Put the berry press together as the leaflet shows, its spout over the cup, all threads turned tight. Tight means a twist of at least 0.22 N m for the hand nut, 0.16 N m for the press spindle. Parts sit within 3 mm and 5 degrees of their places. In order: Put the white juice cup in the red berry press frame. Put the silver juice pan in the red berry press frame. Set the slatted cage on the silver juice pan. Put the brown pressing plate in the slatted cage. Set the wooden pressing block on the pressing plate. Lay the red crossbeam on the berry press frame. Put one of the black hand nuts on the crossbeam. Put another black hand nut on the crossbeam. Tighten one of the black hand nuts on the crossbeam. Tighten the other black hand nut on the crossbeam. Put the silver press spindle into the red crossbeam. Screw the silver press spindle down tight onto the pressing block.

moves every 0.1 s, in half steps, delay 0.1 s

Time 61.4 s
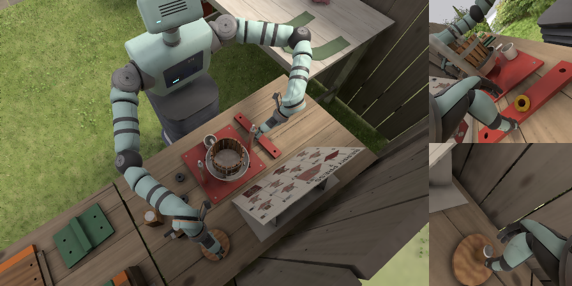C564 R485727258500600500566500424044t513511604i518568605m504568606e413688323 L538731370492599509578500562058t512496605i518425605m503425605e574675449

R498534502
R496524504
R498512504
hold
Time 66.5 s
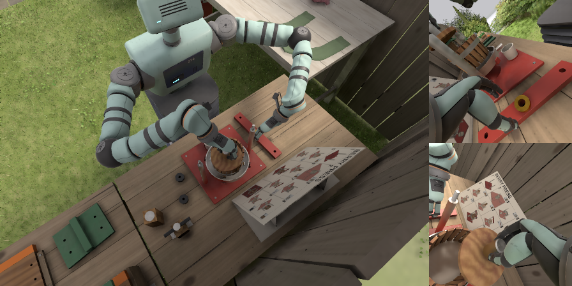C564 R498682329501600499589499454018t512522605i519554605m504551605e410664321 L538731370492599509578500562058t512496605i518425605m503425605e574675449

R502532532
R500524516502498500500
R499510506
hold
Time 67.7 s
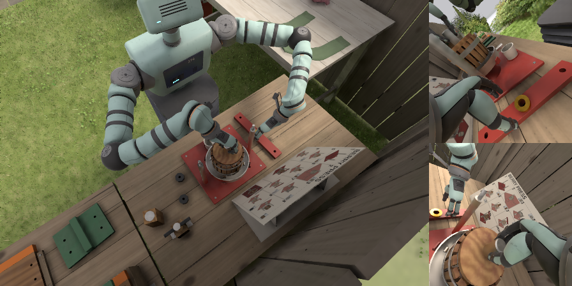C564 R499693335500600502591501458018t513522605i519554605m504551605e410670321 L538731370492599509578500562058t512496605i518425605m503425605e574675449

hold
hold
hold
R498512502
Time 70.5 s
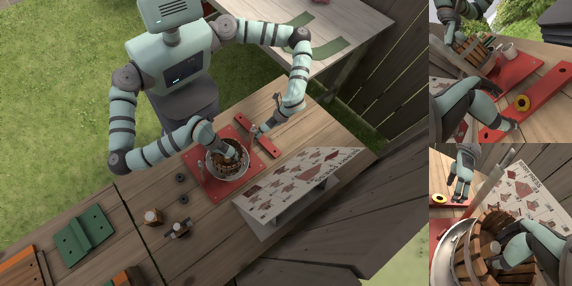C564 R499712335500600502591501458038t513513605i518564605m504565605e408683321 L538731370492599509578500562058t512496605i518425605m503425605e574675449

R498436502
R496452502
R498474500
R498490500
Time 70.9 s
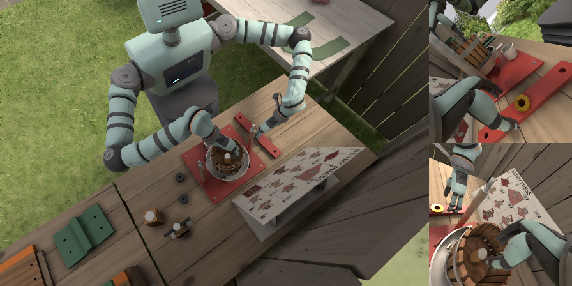C564 R499699335500600502591501458039t513513605i518564605m504565605e409674321 L538731370492599509578500562058t512496605i518425605m503425605e574675449

hold
hold
R498496502
R498488502e500492502 L498488502e498502496
R496474502498500498500e495470507 L498474502e494500499
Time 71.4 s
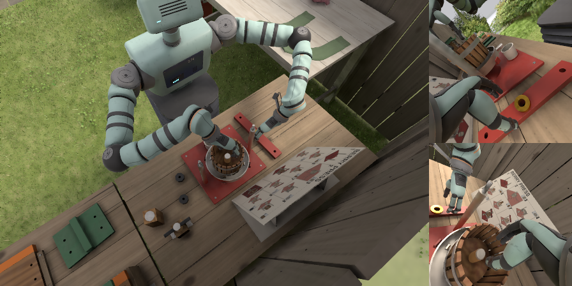C564 R499698335500600502591501458039t513513605i518564605m504565605e410673321 L538731370492599509578500562058t512496605i518425605m503425605e574675449

R496462504e491450511 L496460502e488490501
R496452504e492440515 L496452502500500498500e486482500
R496444504e494438515 L496444502e486476500
R496450502e496448515 L498450502e486476500
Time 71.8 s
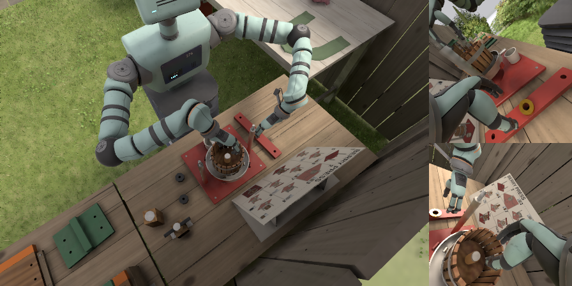C564 R499690335501600501591500458039t513513605i518564605m504565605e408663323 L538723370493599509578500562058t512496605i518425605m503425605e572672451

R500456500e496452515 L498456500e486472498
R500456498e498450514 L498456500e486470498
R498456500e497452512 L498456500e486470498
R498458502e497456512 L498458500e486470498
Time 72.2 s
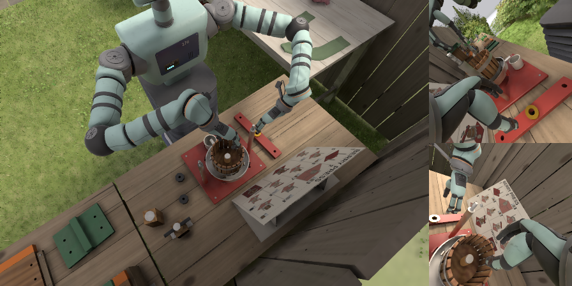C564 R499679335500600501591500458039t513513605i518564605m504565605e406650326 L538712370493599509578500562058t512496605i518425605m503425605e569665451

R498460502e497456512 L498460502e486470498
R498456500e497454512 L498456502e486468498
R498456500e499454510 L498458502e486468498
R498458502e499456510 L498456500e487468495
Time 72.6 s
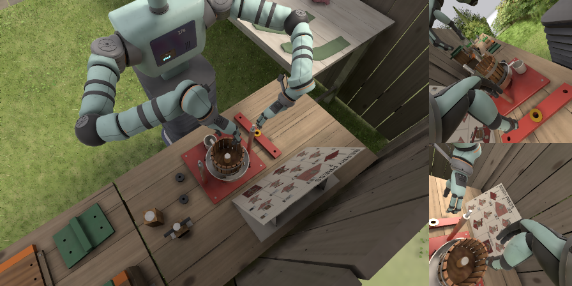C564 R499670335500600501591500458039t513513605i518564605m504565605e405639329 L538703370493599509578500562058t512496605i518425605m503425605e567658451

R498460500e501458510 L498458500e487472495
R500462500e501460510 L498462500e487476495
R500468500e501462508 L500468500500500500500e487478495
R498480500e501472506 L498480502e487486495
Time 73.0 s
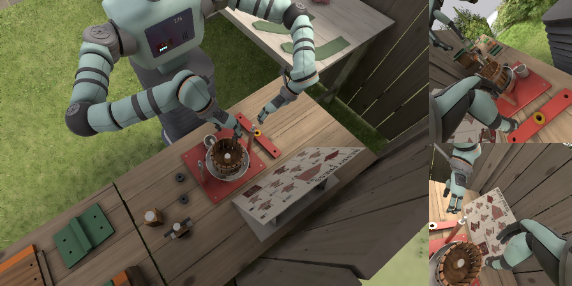C564 R499661335500600501591500458039t513513605i518564605m504565605e405627331 L538694370493599509578500562058t512496605i518425605m503425605e563650451

R498490500500500500500 L498490502500500500500e491498495
hold
L500498500
hold
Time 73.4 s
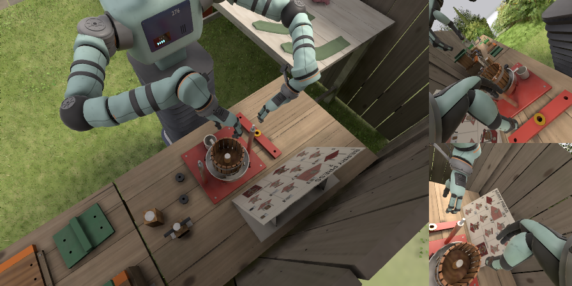C564 R499660335500600501591500458039t513513605i518564605m504565605e405625332 L537693370493599509578500562058t512496605i518425605m503425605e562650451

hold
R474504487506506497500t500498500i500503500m500502500
R450516470509514495500t500493500i500508500m500508500
R428526454513520492500t500487500i500513500m500513500
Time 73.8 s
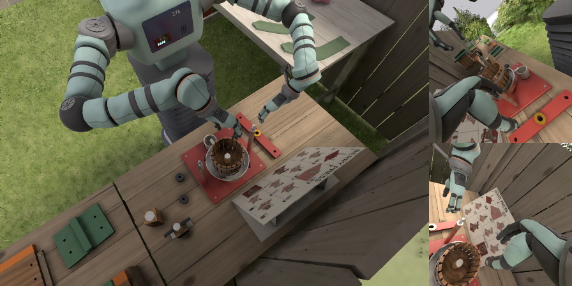C564 R496661333501600504589501455041t513513605i518566605m504566605e399627331 L538692370493599509578500562058t512496605i518425605m503425605e562650451

R415532444515522490500i500511500
R412536440517524490500 L496496500
R412536440517524488500
R413536442515524488500
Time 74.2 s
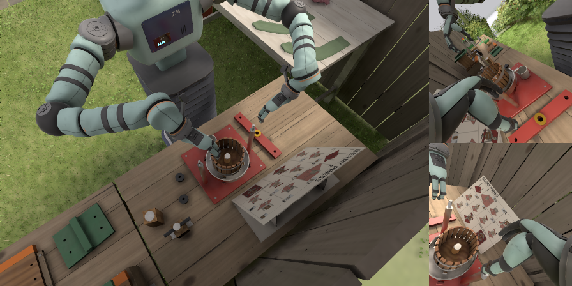C564 R478669320511598515580500440064t513501605i518578605m503578605e378632333 L538692370493599509578500562058t512496605i518425605m503425605e562650451

R413536442515526488500m500501500
R415538442514526486500
R415538442513524486500
R415540442512524484500
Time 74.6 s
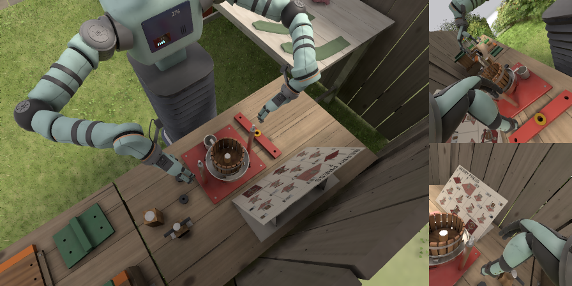C564 R459678307524594523567500426066t513500605i518578605m503579605e361634340 L538692370493599509578500562058t512496605i518425605m503425605e562650451

R417540443512526484500
R417542443510526485500
R417544445510526483500
R417548447510528481500
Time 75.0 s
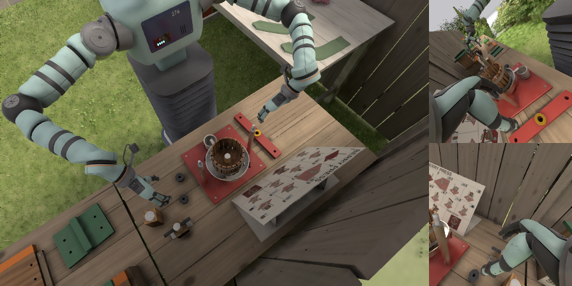C564 R444686296538589525554500416066t513500605i518578605m503579605e353635344 L537692370493599509578500562058t512496605i518425605m503425605e562650451

R420552449508528481500
R426560452508526481500
R435568459506524483500
R457566473503518488500
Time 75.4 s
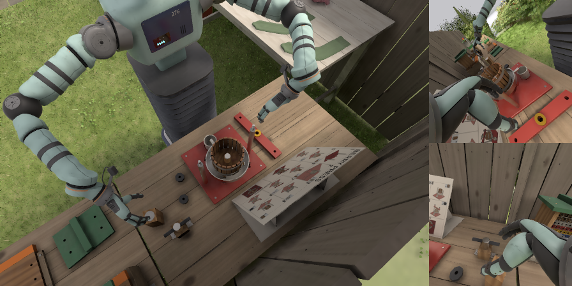C564 R425701282558579521533500406066t513500605i518578605m503579605e347646350 L537692370493599509578500562058t512496605i518425605m503425605e562650451

R479556488501508494500
R494530499500504498500
hold
hold
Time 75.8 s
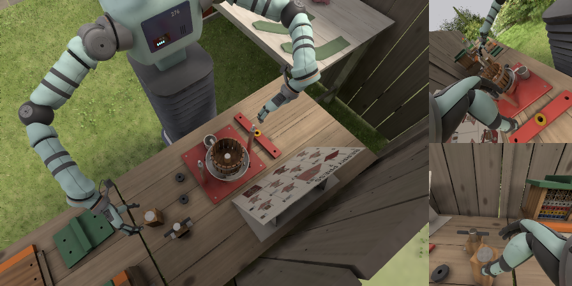C564 R420711279562576518527500404066t513500605i518578605m503579605e347653351 L537692370493599509578500562058t512496605i518425605m503425605e562650451

hold
hold
R500496502
R506506503
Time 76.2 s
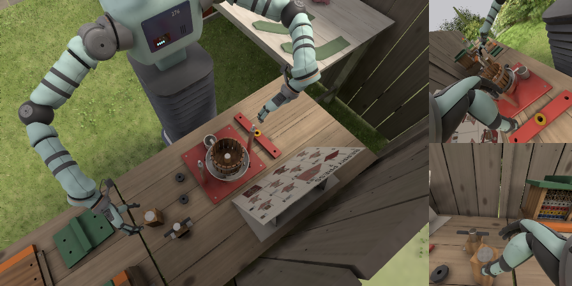C564 R420711279562576517527500404066t513500605i518578605m503579605e347653351 L537692370493599509578500562058t512496605i518425605m503425605e562650451

R519522508
R525534511
R521540510
R517540506
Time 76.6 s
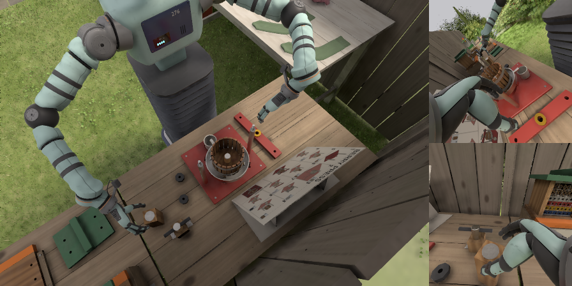C564 R424718280562576518527500404066t513500605i518578605m503579605e351658351 L537692370493599509578500562058t512496605i518425605m503425605e562650451

R511532507
R507518505
hold
hold
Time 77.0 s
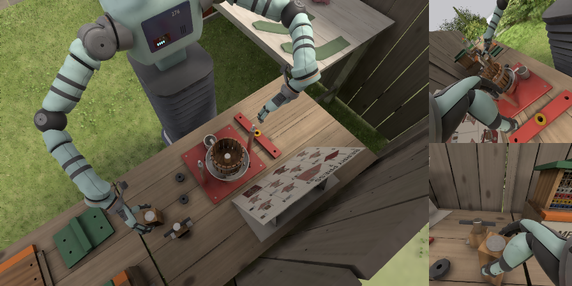C564 R426723281562576517527500404066t513500605i518578605m503579605e353662351 L537692370493599509578500562058t512496605i518425605m503425605e562650451

hold
Rt500504500i500495500m500495500
hold
Rm500495500
Rt500504500i500495500m500495500
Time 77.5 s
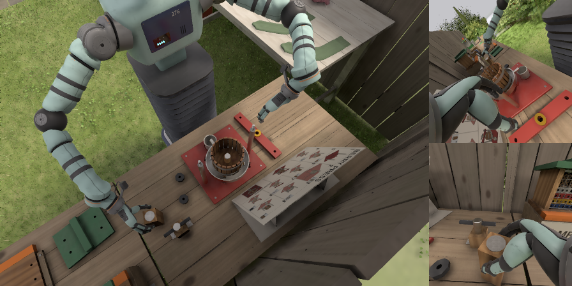C564 R426723281562576517527500404058t513503605i518574605m504574605e353662351 L537692370493599509578500562058t512496605i518425605m503425605e562650451

Ri500495500m500495500
Rt499503500i500495500m500495500
Rt499503500i500495500m500495500
Rt500503500i500495500m500495500
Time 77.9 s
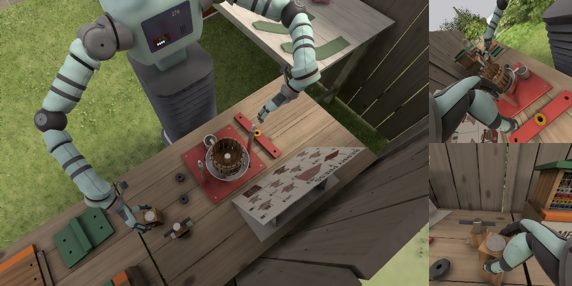C564 R426723281562576517527500404049t513507605i518568605m504568606e353662351 L537692370493599509578500562058t512496605i518425605m503425605e562650451

Rt500504500i500495500m500495500
Rt500499500i500500499m500499500
Rt500507499i500496499m500498499
Rt501515499i500491499m500496499
Rt501521497i500487498m500493498
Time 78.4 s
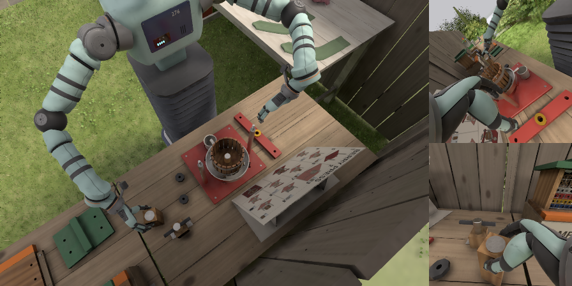C564 R426723281562576517527500404045t513508605i518566605m504566605e353662351 L537692370493599509578500562058t512496605i518425605m503425605e562650451

hold
Rt501521496i499485497m500491498
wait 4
R502494504
hold
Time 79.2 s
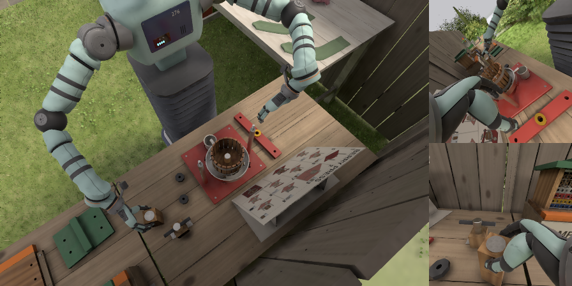C564 R426723281562576517527500404043t512510604i517565605m503565605e353662351 L537692370493599509578500562058t512496605i518425605m503425605e562650451

hold
hold
R500480504e499480492
R500464504
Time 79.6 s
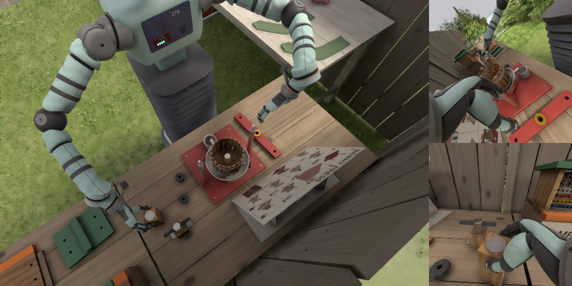C564 R426723281562576518527500404043t512509604i517564605m503565605e353662351 L537692370493599509578500562058t512496605i518425605m503425605e562650451

R502462504
R507466505
R519454506500498500500
R531440506
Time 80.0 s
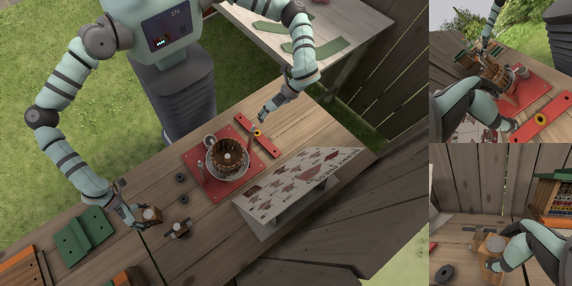C564 R428716281562576517527500404043t512509604i517564605m503565605e351655349 L537692370493599509578500562058t512496605i518425605m503425605e562650451

R543426509500498500500
R552414512500496500500
R558408515t503522496
R560410517500496500500
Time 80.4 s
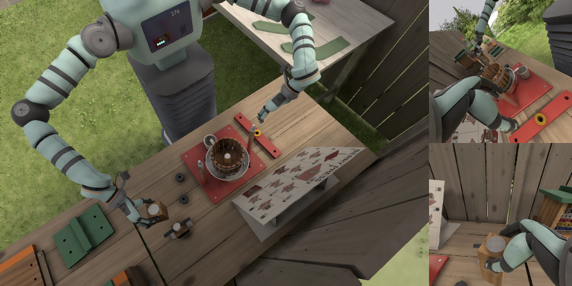C564 R439697283562576519529500404043t512509604i517564605m503565605e353640344 L537692370493599509578500562058t512496605i518425605m503425605e562650451

R563412521500496500500
R565416525500496500500
R568422532502494500500
R571428538502492498500
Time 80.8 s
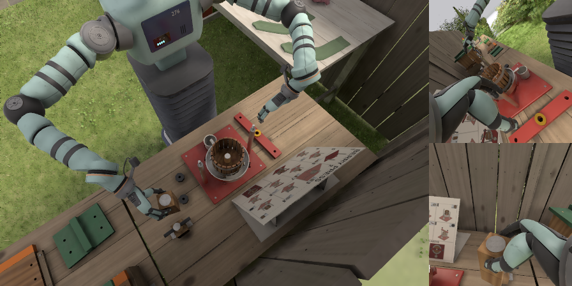C564 R452682287561577521532500405043t513510604i517564605m503565605e357634342 L537692370493599509578500562058t512496605i518425605m503425605e562650451

R575434542500492498500
R578440547500490500500
R579448553500490500500
R579454557500490498500
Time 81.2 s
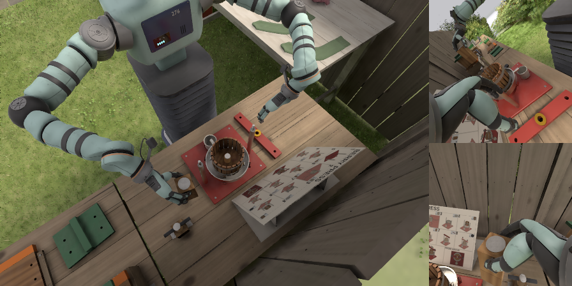C564 R469669297559576525538501408043t513510604i517564605m503565605e364631338 L538692370493599509578500562058t512496605i518425605m503425605e562650451

R578460561500488498500
R576468568500488500500
R569480572500488500500e553496486
R561492577500488498500
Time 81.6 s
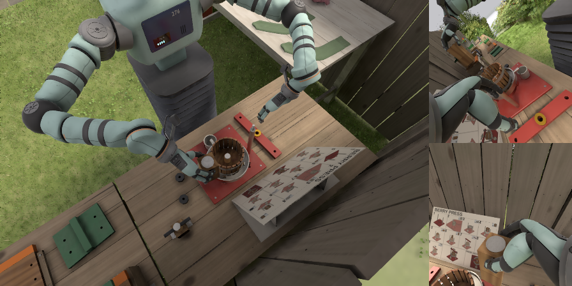C564 R488661312557576531547501412043t513510604i517564605m503565605e378630333 L538692370493599509578500562058t512496605i518425605m503425605e562650451

R548510579502488500500
R535526578502490500500t501521496
R527536573500490500500
R522542564500490500500
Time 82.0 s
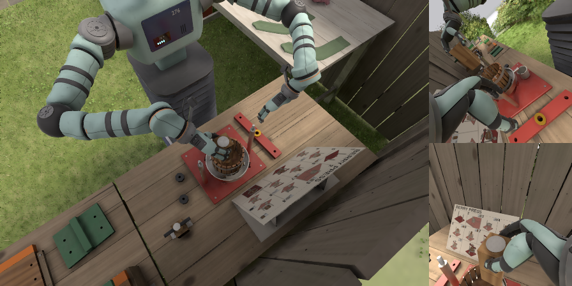C564 R496666327555576535553501415043t513509604i517564605m503565605e384633332 L538692370493599509578500562058t512496605i518425605m503425605e562649451

R513542545
R505536526
R499518512500498500500
hold
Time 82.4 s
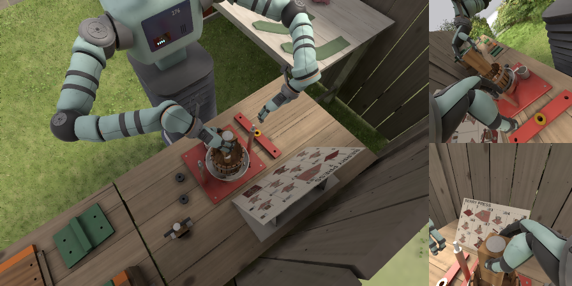C564 R499675336553576537556501417043t512509604i517564605m503565605e388640332 L538692370493599509578500562058t512496605i518425605m503425605e562649451

hold
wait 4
R498498500
hold
hold
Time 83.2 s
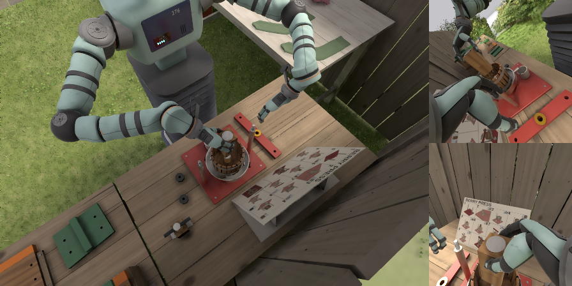C564 R499675335553576537556501417043t512509604i517564605m503565605e388641332 L538692370493599509578500562058t512496605i518425605m503425605e562649451

hold
R498506502500500498500
R498518502
R498530500
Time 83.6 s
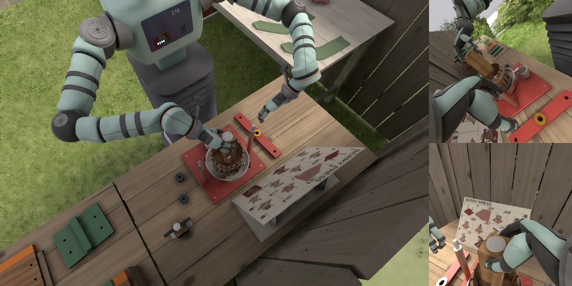C564 R499677335554576537556501417043t512509604i517564605m503565605e387642332 L538692370493599509578500562058t512496605i518425605m503425605e562649451

R498538500
R498538502
R498532502
R498524502
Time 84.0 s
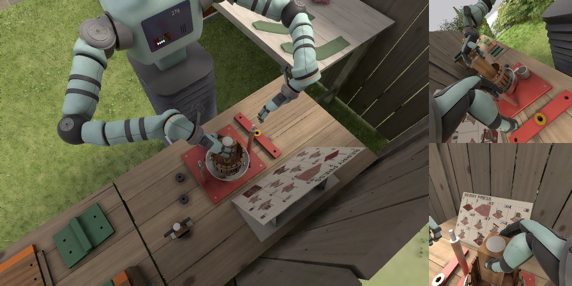C564 R499685335554576537556501417043t512509604i517564605m503565605e388647333 L538692370493599509578500562058t512496605i518425605m503425605e562649451

R498518502
R498516502
R498514502
hold
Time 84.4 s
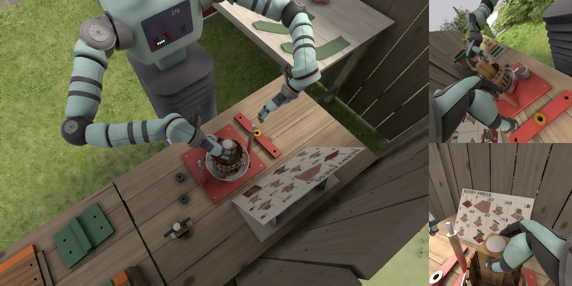C564 R499690335554576537556501417043t512509604i517564605m503565605e388651334 L538692370493599509578500562058t512496605i518425605m503425605e562649451

hold
R498496502
hold
R498498502
R498512502e504506500
R498526502e504516502
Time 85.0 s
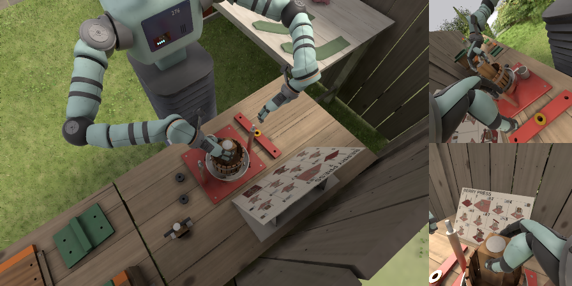C564 R499692335554576537556501417043t512509604i517564605m503565605e388652334 L538692370493599509578500562058t512496605i518425605m503425605e562650451

R498530502e502520504
R498528502e503518506
R498522502e503516506
R498514502e502512504
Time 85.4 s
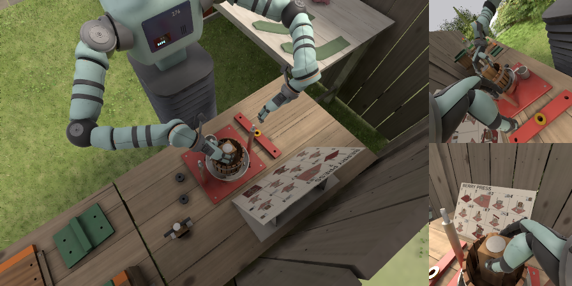C564 R499699335554576538557501417043t512509604i517564605m503565605e388656335 L538692370493599509578500562058t512496605i518425605m503425605e562650451

R498506502e502506502
R498500502500502500500e502502500
hold
hold
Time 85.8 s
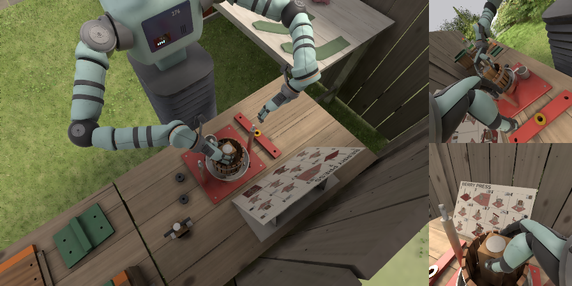C564 R499700335554575537556501417043t512509604i517564605m503565605e388657336 L538692370493599509578500562058t512496605i518425605m503425605e562650451

Rt501516498i500490498m500494498 L498526502
R498496500t500506500i500496500m500498500 L498558502500500502500
Rt500499500i500501500m500501500 L498584502502500502500
R498494502t500499500i500501500m500501500 L498598502
